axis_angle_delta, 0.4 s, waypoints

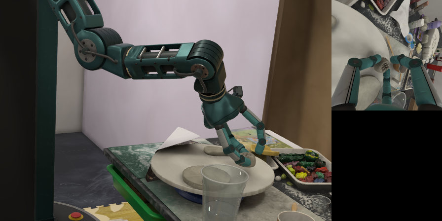R 506 393 121, 42 49 -77, 91 -17 39, 30, tips 0 -24 153, 16 9 150, -24 14 153. Camera 1341 -281 515, -84 46 -28, 45 89 9

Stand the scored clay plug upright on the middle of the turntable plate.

position: -1.3 -0.8 0.0; rotation: 0.03 0.08 -1.00 11.6; gripper: 1.5; thumb: 0.0 0.6 -0.2; index: 0.0 0.0 0.0; middle: 0.7 -0.5 -0.3
